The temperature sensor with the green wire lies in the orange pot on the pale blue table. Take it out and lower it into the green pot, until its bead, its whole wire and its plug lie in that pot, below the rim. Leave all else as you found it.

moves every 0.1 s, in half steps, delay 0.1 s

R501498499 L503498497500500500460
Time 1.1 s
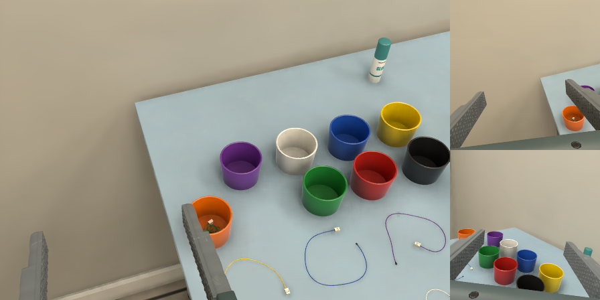C550 R593624366411507545545503589128e733648334 L471602312473529592596508526128e463652210

L508502506496500499460
L517512520490498496460
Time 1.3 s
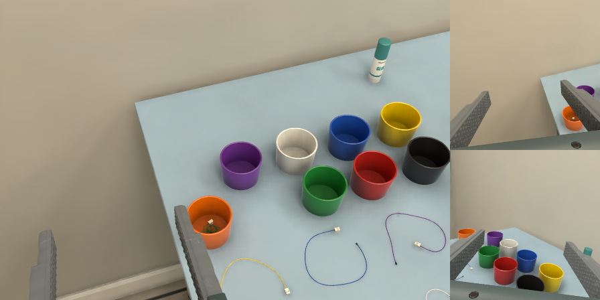C550 R593624366411507545545503589128e733648334 L471602312473529592596508526098e463652210

L530530541482498493460
L544554561473496487460
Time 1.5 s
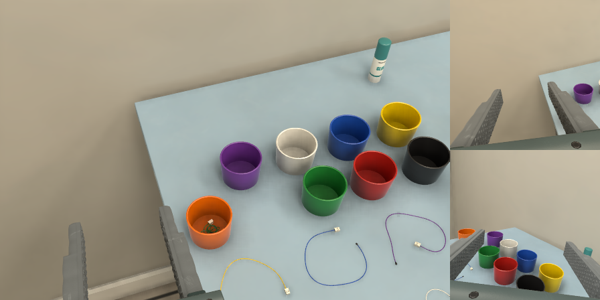C550 R593624366411507545545503589128e733648335 L473604314473533590596507526058e462649210

L545562560469496486472
L537556545468496487500
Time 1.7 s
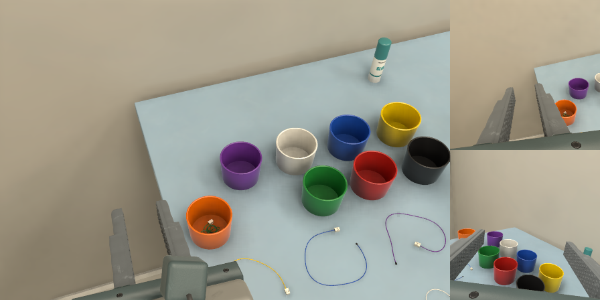C550 R593624366411507545546503589128e733648335 L477609320473542587596506527020e458639210

L525544528472498489500
L518538521472498489500
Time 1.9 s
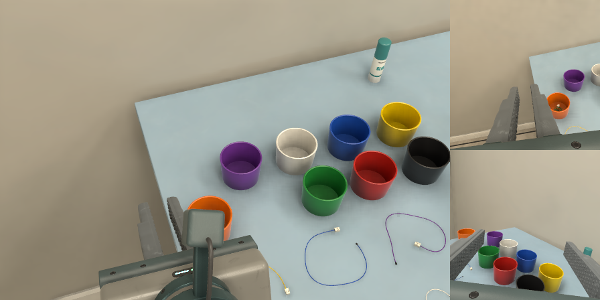C550 R593624366411507545545503589128e733648335 L480614324474552581596505528019e455624209

R503498497 L518540521472498489500e514296492
L521540524469498486500e527296516
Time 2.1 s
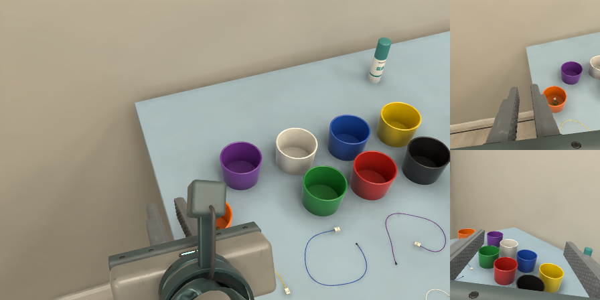C550 R593624366411507545545503589128e733648335 L481618326475559577596504528019e454607206

L525546528466498486500e532322550
L527552533462498484500e535348578
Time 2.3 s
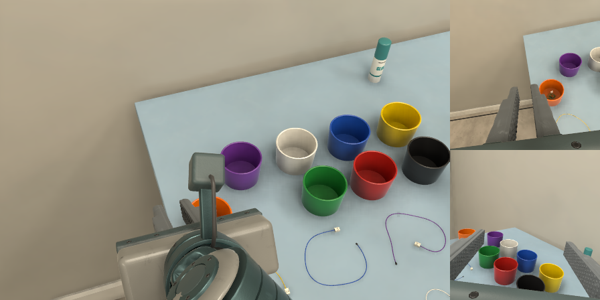C550 R593624366411507545545503589128e733648335 L483622328476567570596503529019e457588206

L527556535459498484500e536376599
L527558535458498483500e539398610
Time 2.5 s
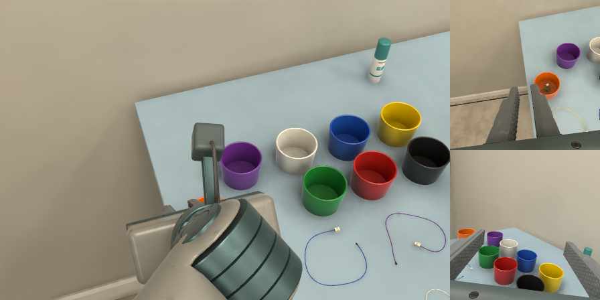C550 R593624366411507545546503589128e733648334 L485627331479576561595503530019e460573213

L528556534458498483500
L528556534459498481500
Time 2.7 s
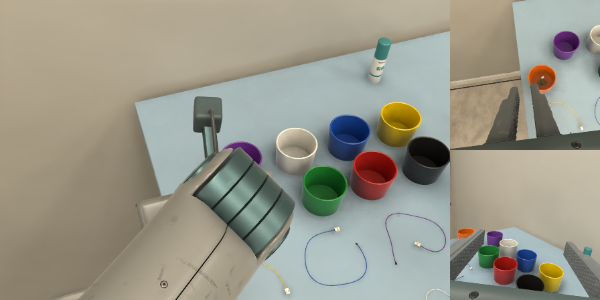C550 R593624366411507545546503589128e733648335 L487633335482585549595502530019e463563222

L528556534460496483500
L527556535460496483500
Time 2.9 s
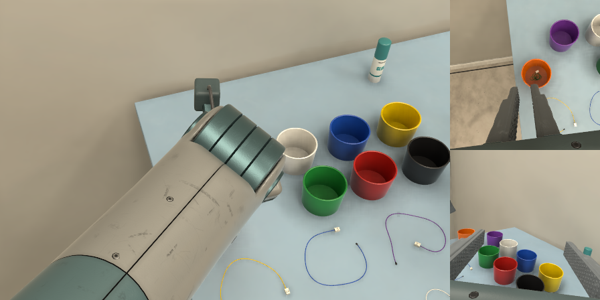C550 R593624366411507545546503589128e733648335 L489638338487592537595501531019e467557233

L524546530466498486500
L520532523475498489500
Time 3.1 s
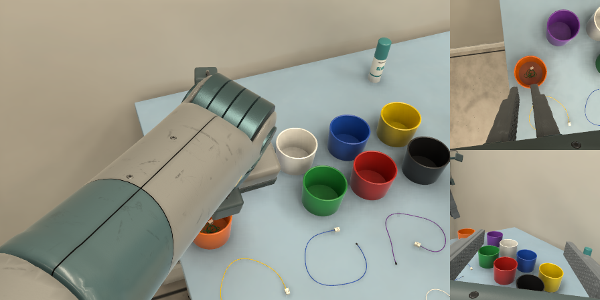C550 R593624366411507545546503589128e733648335 L492643341491596525595500532019e471554244

L513518513486500494500
hold
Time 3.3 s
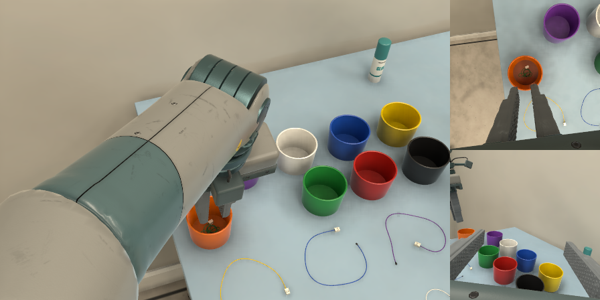C550 R593624366411507545546503589128e733648335 L493646344494598518594500533019e473553252

hold
hold
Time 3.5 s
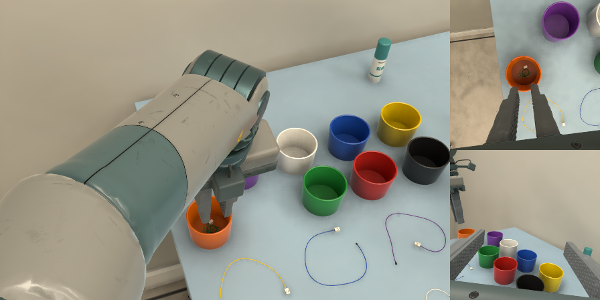C550 R593624366411507545545503589128e733648335 L493647344494599516595500533019e474553255

hold
hold
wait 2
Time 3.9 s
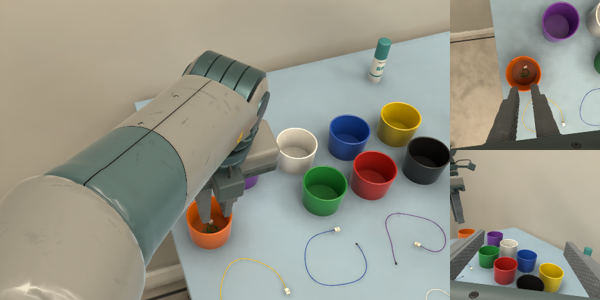C550 R593624366411507545545503589128e733648335 L493647344494598517595500532019e474553255

L501496496
hold
L503496497
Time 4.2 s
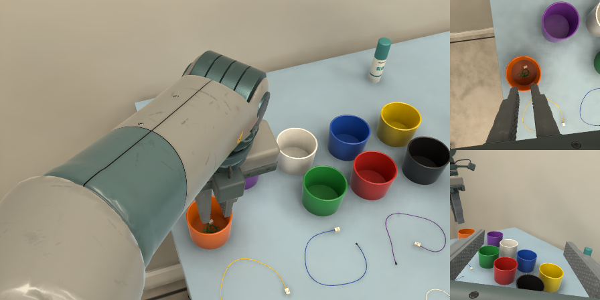C550 R593624366411507545545503589128e733648335 L494647344494598517595500532019e474553255

hold
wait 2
L496508510496500499503
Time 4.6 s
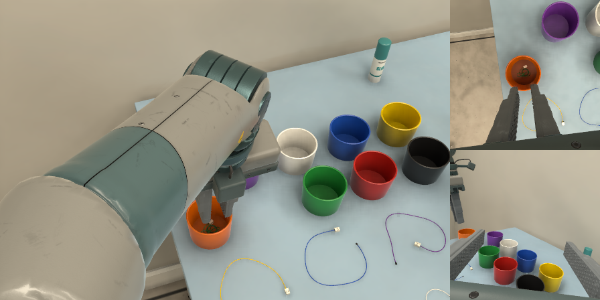C550 R593624366411507545545503589128e733648335 L494647344494598517595500532019e474553255

L491520523489500497500
L489542531480500494500
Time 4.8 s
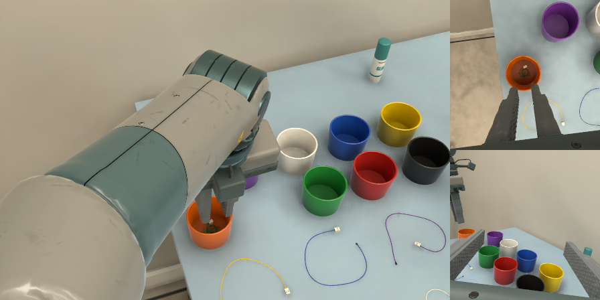C550 R593624366411507545545503589128e733648335 L493647344494599516595500533022e474553256

L490560530477500494500
L493568518479500493500
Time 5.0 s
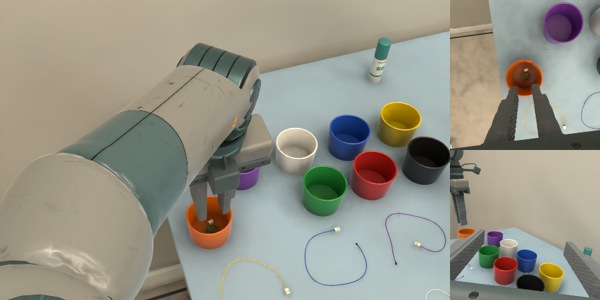C550 R593624366411507545546503589128e733648335 L492650347496599510595500533022e476555262

L497568506483500494500
L500560497489500494500e500540542
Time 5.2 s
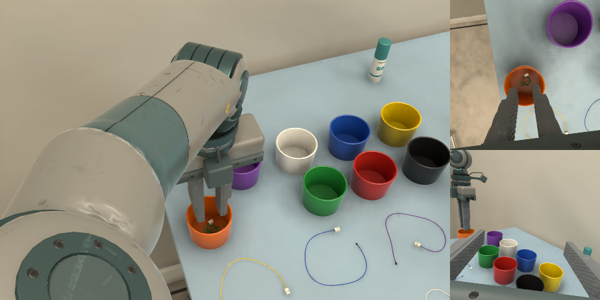C550 R593624366411507545546503589128e733648335 L492657350498600503595501533022e477558269

L501552496492500494500e497538534
L501538496494500497500e499528524
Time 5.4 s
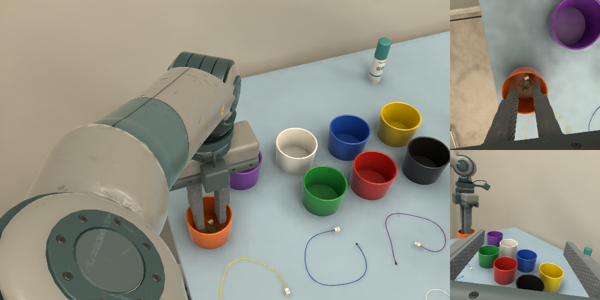C550 R593624366411507545545503589128e733648335 L491663350500600498595501533022e478562273

L501524499496500499500e501520518
hold
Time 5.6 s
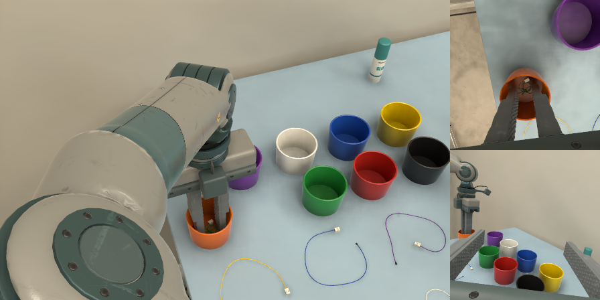C550 R593624366411507545545503589128e733648334 L491667349502600496595500532022e477564275

L501502499
hold
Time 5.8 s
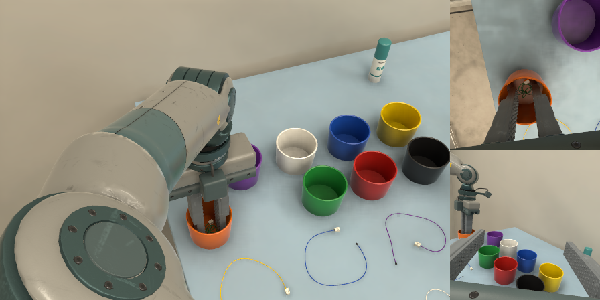C550 R593624366411507545545503589128e733648335 L491668349502600495595500532022e477566276

L500498497500500500490
L501498499500500500490
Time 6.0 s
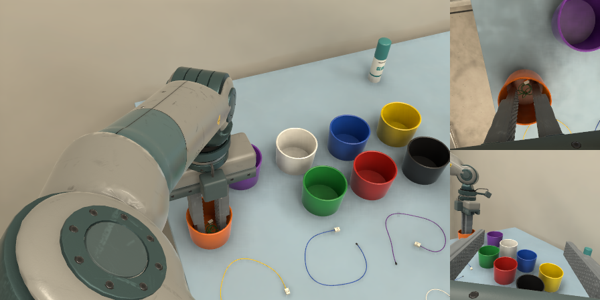C550 R593624366411507545545503589128e733648335 L491668349502600495595500532022e477566276

L501500499500500500491
L501500499500500500494
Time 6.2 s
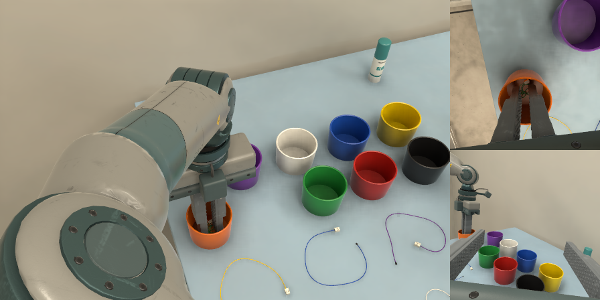C550 R593624366411507545545503589128e733648335 L491668349502600495595500532012e477566276

hold
L501498499500500500495
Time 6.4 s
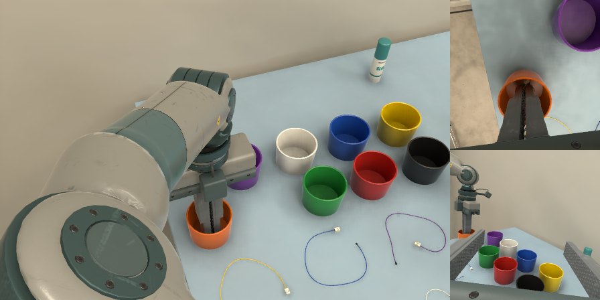C550 R593624366411507545545503589128e733648335 L491669349502600495595500532003e477566276

hold
hold
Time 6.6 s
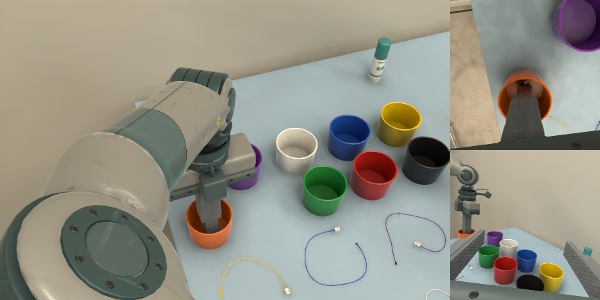C550 R593624366411507545545503589128e733648335 L491669349502600495595500532000e477566276

hold
hold
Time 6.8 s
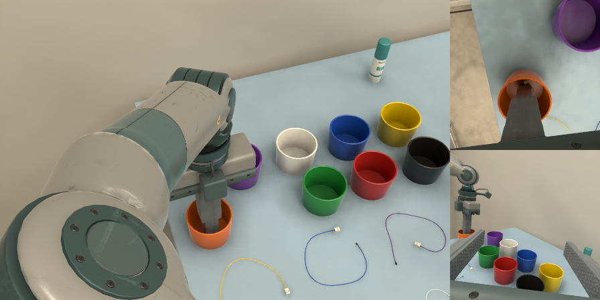C550 R593624366411507545545503589128e733648335 L491669349502600494595500532000e477566276

L500482497504500501500
L501464499506500503500
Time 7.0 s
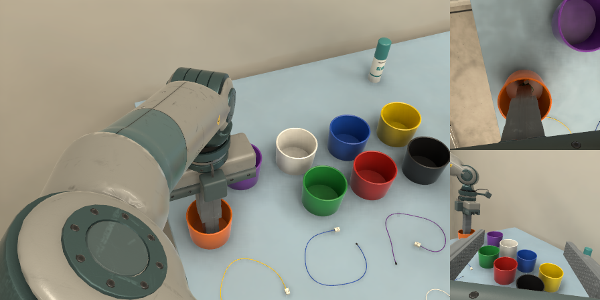C550 R593624366411507545545503589128e733648335 L491669349502600494595500532000e477566276

L500436500511500506500
L501412501514500509500
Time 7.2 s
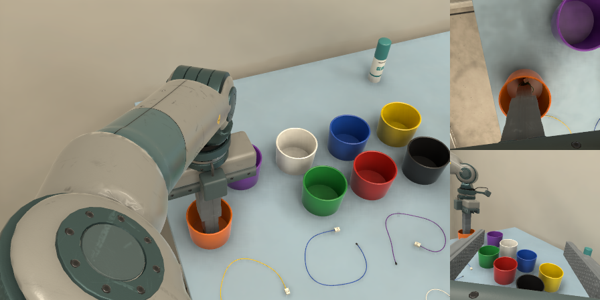C550 R593624366411507545545503589128e733648335 L491666349501600496595500532000e477564275

L504392501516500507500
L513384501516500504500e504454456
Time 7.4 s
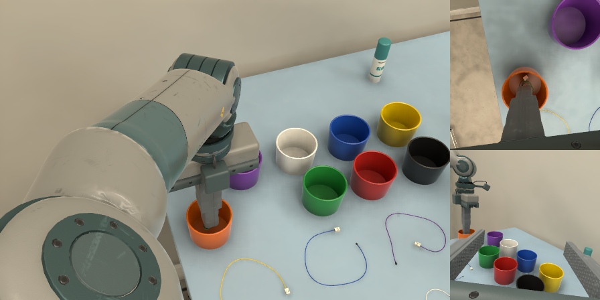C550 R593624366411507545545503589128e733648335 L491659350499600501595501532000e477560271

L531390509516500501500e510458468
L557404517516500501500e518462484
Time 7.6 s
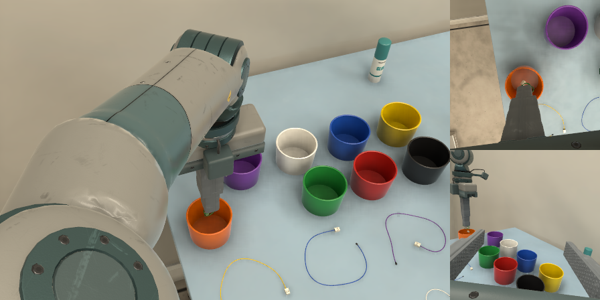C550 R593624366411507545545503589128e733648334 L492649350497600506595501533000e478555266

L586432527516500501500e520478509
L607460534516500501500e524488527
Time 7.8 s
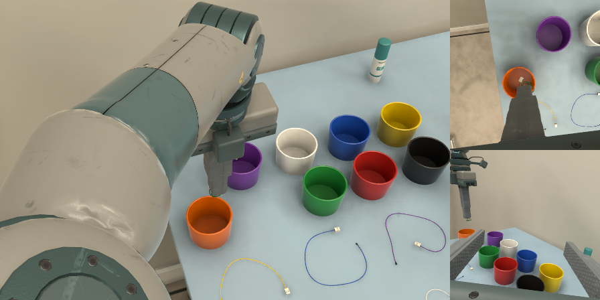C550 R593624366411507545545503589128e733648334 L496640351497599511595499533000e479551264

L617486539516500501500e523502542
L622500540516500501500e530500552
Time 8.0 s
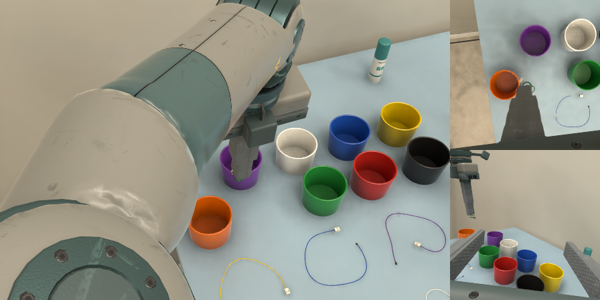C550 R593624366411507545545503589128e733648334 L505635354496599516595499532000e481550265

L619506537517500500500e525512557
L610508534517500500500e528506554
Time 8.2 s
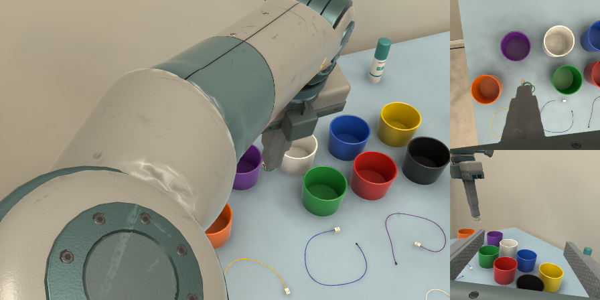C550 R593624366411507545545503589128e733648335 L516635358495598520595498533000e484550269

L583508524e527504544
L557504517508500500500
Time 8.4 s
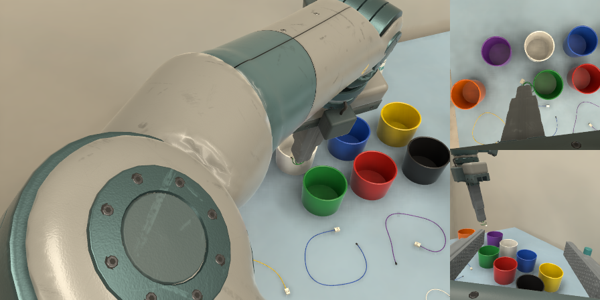C550 R593624366411507545545503589128e733648335 L527636362495597525595497533000e486550274

L530502507
hold
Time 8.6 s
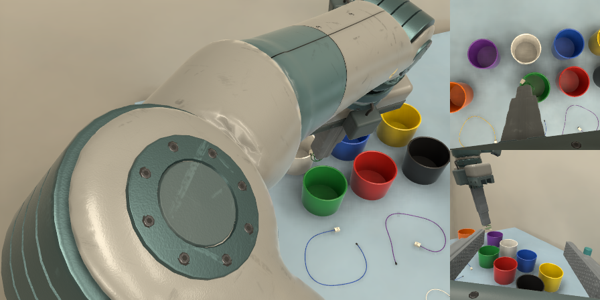C550 R593624366411507545545503589128e733648335 L533637363495596527594496533000e489550277

hold
hold
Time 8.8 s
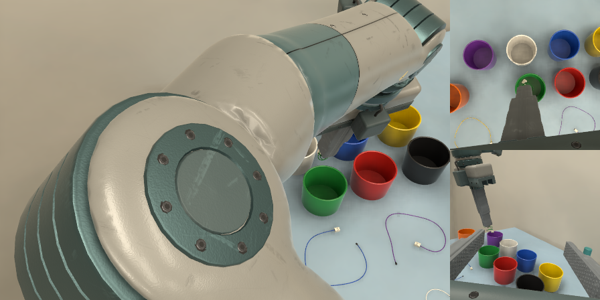C550 R593624366411507545545503589128e733648335 L534637364494596529594496533000e490549278

hold
hold
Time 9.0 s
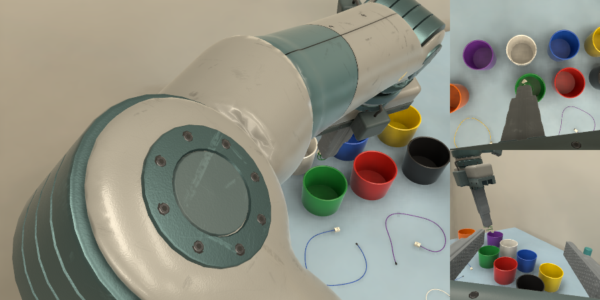C550 R593624366411507545545503589128e733648335 L534637364495596529594496532000e490549278

hold
hold
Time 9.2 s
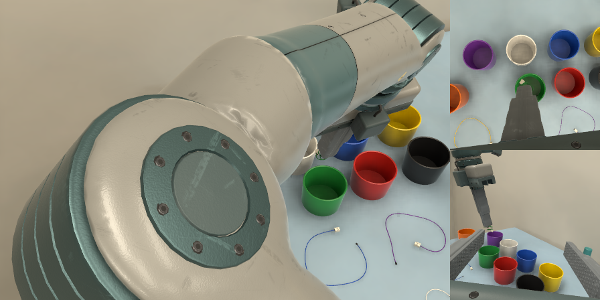C550 R593624366411507545545503589128e733648335 L534637364495596529595495532000e490549278

hold
hold
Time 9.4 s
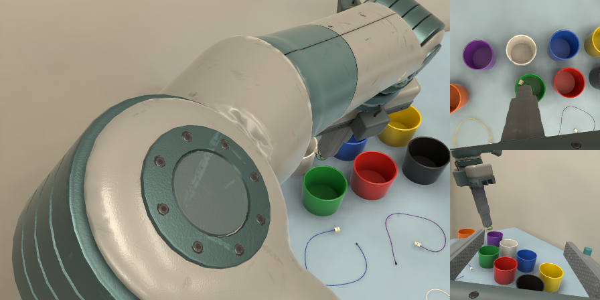C550 R593624366411507545545503589128e733648335 L534637364495596529595495532000e490549278

hold
hold
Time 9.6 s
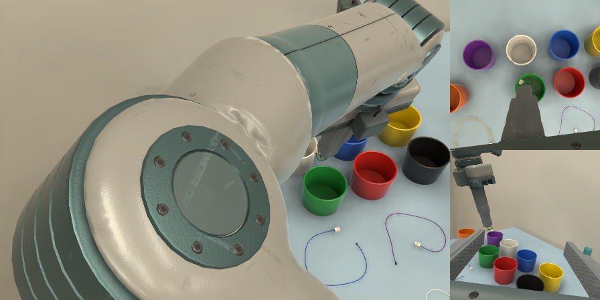C550 R593624366411507545545503589128e733648335 L534637364495596529595495532000e490549278

hold
L510506501e496518516
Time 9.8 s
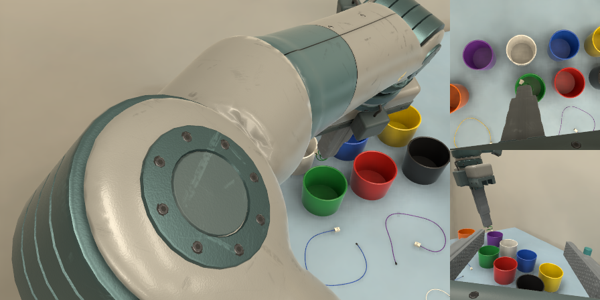C550 R593624366411507545545503589128e733648335 L534637364495596529595495532000e490549278

L518518504499500499500e494532528
L518542504e496540535
